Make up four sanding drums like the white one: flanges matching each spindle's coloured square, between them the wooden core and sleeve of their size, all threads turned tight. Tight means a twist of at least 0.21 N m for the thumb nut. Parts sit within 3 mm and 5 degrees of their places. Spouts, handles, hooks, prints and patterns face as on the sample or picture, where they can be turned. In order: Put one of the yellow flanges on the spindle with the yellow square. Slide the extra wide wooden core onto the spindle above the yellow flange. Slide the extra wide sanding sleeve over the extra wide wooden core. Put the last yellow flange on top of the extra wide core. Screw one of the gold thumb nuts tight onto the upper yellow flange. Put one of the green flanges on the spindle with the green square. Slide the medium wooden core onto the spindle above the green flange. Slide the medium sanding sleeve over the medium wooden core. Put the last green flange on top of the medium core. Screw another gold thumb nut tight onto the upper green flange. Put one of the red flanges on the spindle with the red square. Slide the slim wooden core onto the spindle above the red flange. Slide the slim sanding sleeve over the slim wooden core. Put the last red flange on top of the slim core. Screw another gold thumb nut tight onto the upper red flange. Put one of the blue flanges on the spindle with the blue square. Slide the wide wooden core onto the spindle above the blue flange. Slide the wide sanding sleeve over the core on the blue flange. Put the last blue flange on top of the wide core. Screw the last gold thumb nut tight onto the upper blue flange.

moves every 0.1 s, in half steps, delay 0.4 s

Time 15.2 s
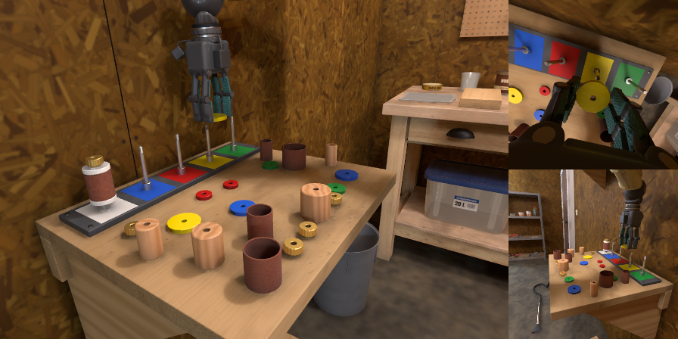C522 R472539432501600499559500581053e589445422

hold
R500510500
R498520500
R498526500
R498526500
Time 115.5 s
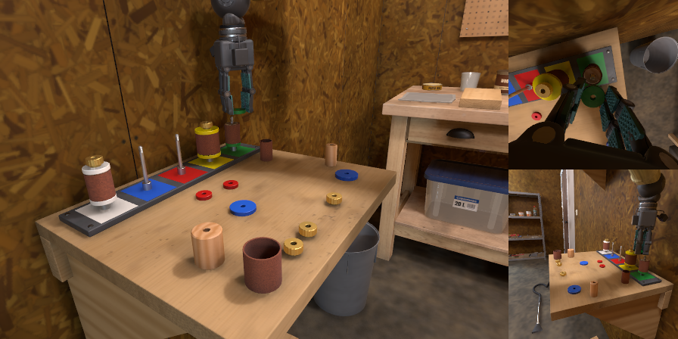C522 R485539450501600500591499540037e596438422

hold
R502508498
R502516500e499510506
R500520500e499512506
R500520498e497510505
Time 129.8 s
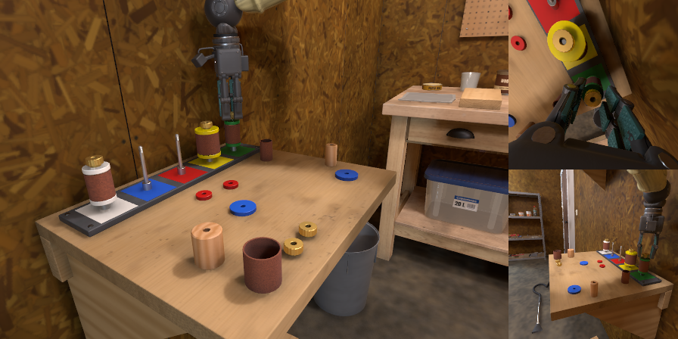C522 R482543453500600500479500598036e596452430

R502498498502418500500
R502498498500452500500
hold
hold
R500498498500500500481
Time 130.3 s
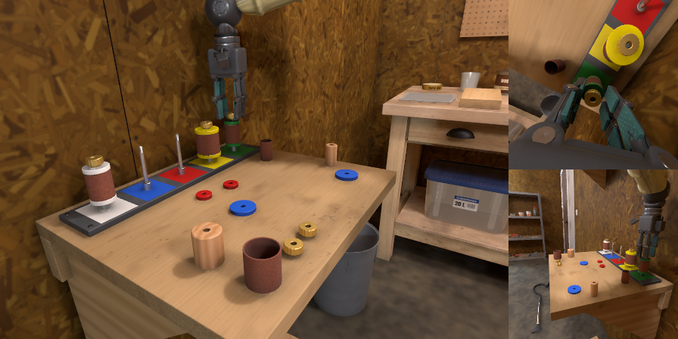C522 R482543452500600500404500528036e598457434

hold
hold
hold
R500498500500510500500
R500498500500540500500
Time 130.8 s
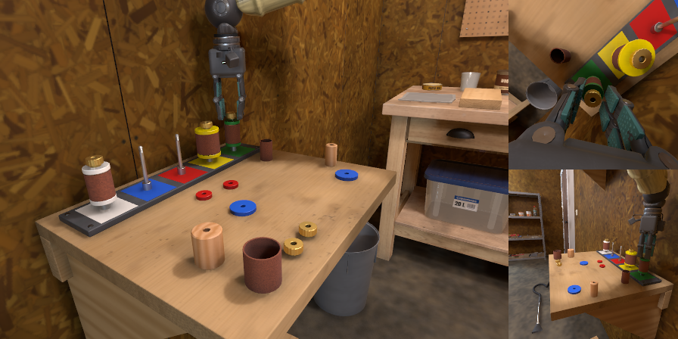C522 R482543452500600500400500507031e599459435

R500498498500572500500e497488493
R500498498500592500500
R498498498500602500500
R498498498500606500500e491480485
R498498500500606500500
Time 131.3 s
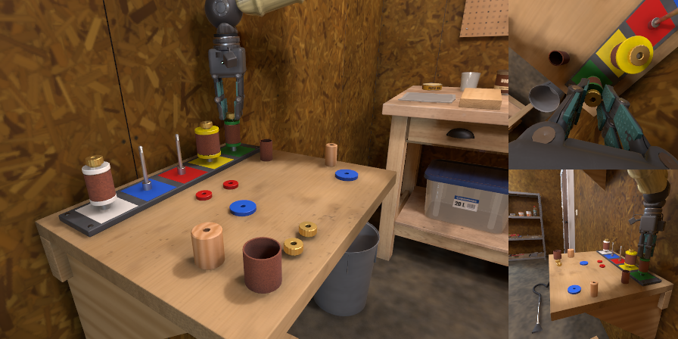C522 R482543453500600499402500520026e598458434

R500498500500608500500
R500498500500612500500e488474480
R500498500500612500500
R500498500500612500500e486476478
R500498500500612500500
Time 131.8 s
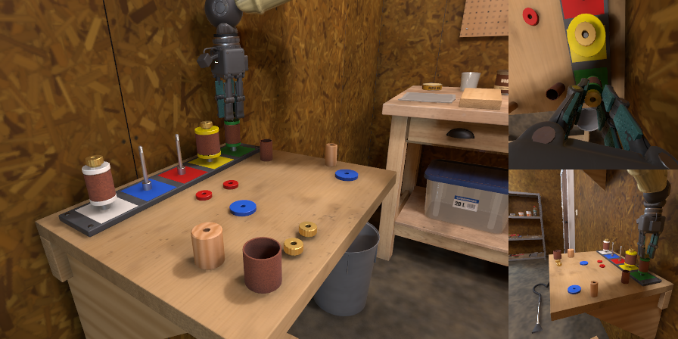C522 R482543453500600499456500590026e596453431

R500498500500612500500
R500498500500612500500e480474471
R500498500500612500500
R500498498500612500500
R500498498500610500500e479474465
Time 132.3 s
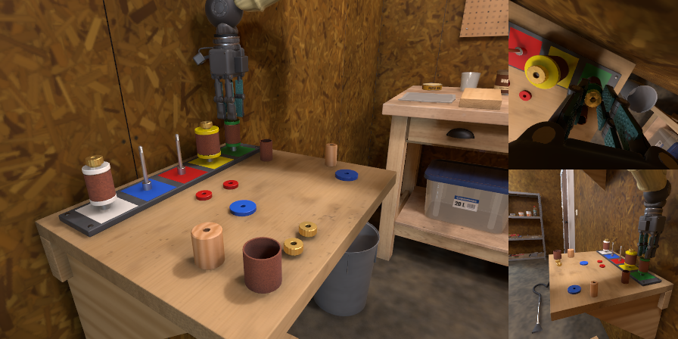C522 R482543453500600500556500583026e593446425

R500498498500612500500
R502498498500612500500
R502498498500612500500e474476460
R502498498500610500500
R502496498500602500500
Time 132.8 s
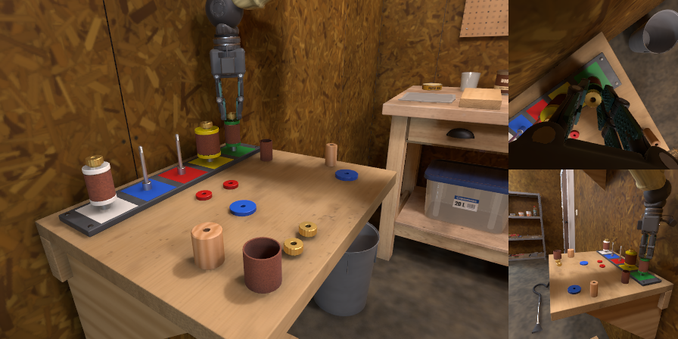C522 R482543453500600500600500495026e587439416

R499496496500588500500e474486462
R499496496500556500500
R500496498500522500500
hold
hold
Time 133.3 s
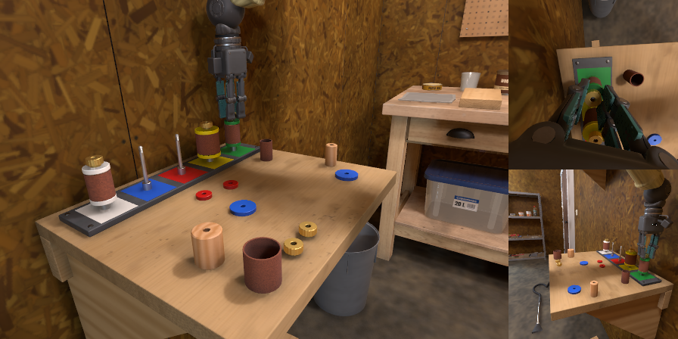C522 R482544453500600500549500413026e580432405

R502496498500500500510
hold
hold
hold
R500500500500484500500
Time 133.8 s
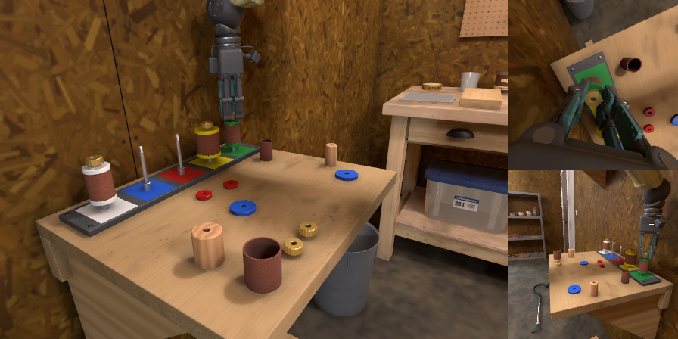C522 R482544453500600500525500403025e578431402

R500500500500450500500
R500500500500420500500
R500500500502400500500e530520547
R498500500502392500500
R498500500500388500500
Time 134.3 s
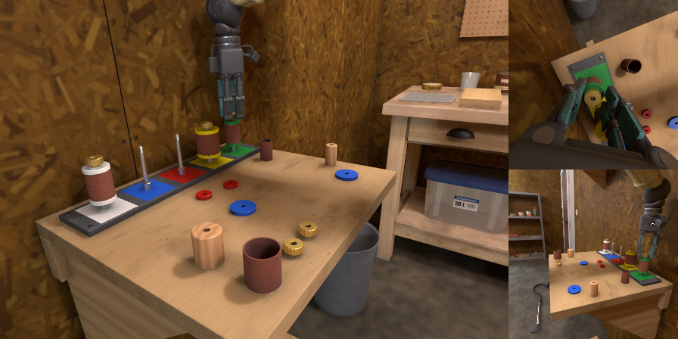C522 R482543453500600500534500406036e579431403

R498498498500388500500
R500498498500388500500e526528540
R500498498500388500500
R500500500500390500500e521530537
R498498498502388500500
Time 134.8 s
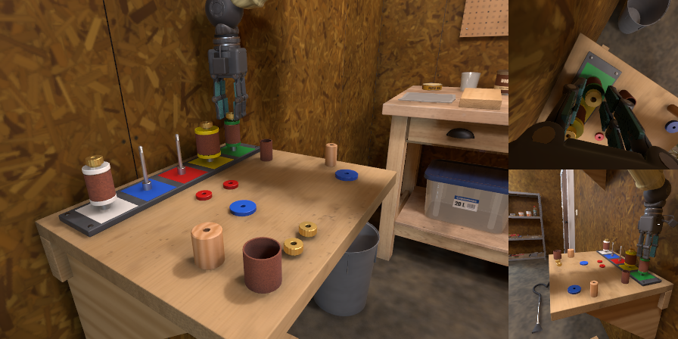C522 R482544453500600500596500473036e585436413

R499500496502388500500e518528531
R499498496500388500500
R500500498500388500500
R500500498500388500500e515528524
R501500496502390500500
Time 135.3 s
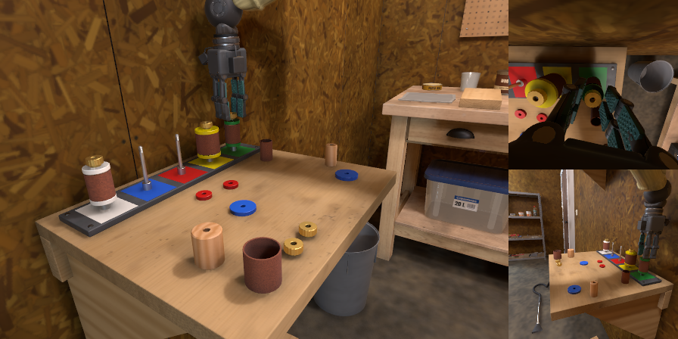C522 R482543453500600500572500570036e591444423

R502498498500390500500e514528522
R501498496500392500500
R502500498500394500500
R501500496500394500500e511522516
R502498498502396500500
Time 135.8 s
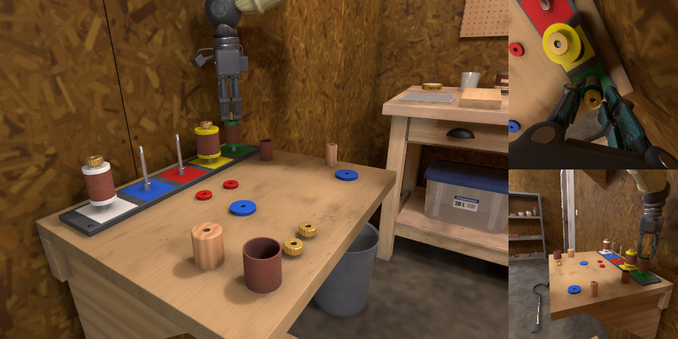C522 R482544453500600500476500597036e595451429

R502498500502404500500
R502498498500420500500e509520513
R502498498500456500500
R502500498500486500500
hold
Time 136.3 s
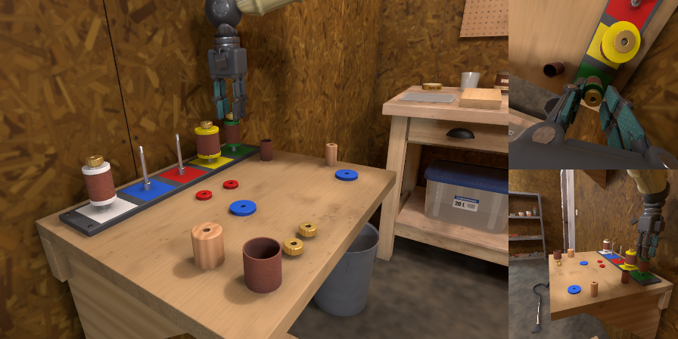C522 R482543453500600500406500535036e598457434

R499498496500500500481
hold
hold
hold
R500498500500512500500
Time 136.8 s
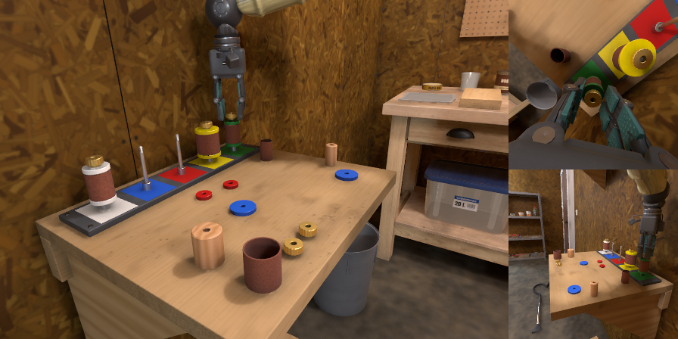C522 R482543452500600500400500507035e599459435

R500498500500544500500
R500498500500574500500
R500498500500594500500e494482489
R498498500500604500500
R498498500500606500500
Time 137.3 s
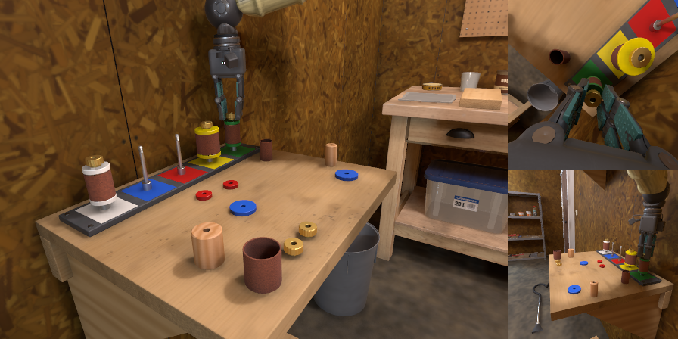C522 R482543452500600500401500515026e599459435

R500498500500606500500e491476483
R500498500502608500500
R500498500500610500500e488478482
R500498500500612500500
R500498500500612500500e486476478
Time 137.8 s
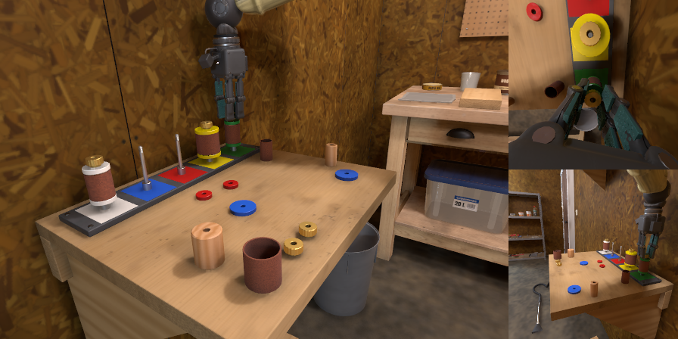C522 R482543453500600499450500587026e596454432

R500498500500612500500
R500498500500612500500
R502498500500612500500e482474473
R502498498500612500500
R502498498498612500500
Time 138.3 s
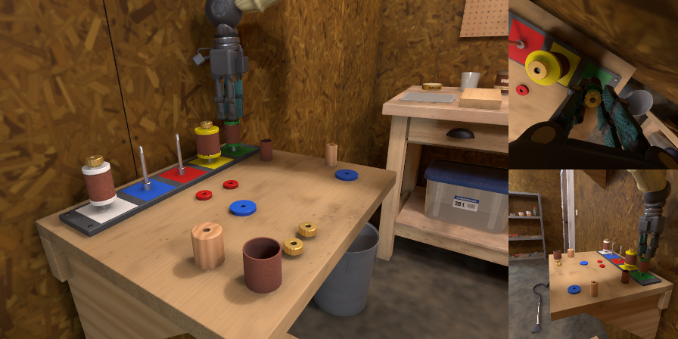C522 R482544453500600500548500588026e594448427

R502498498498612500500e477474468
R502498498500612500500
R502498498500612500500e474474460
R502498498500612498500
R499498496500610498500e472480459
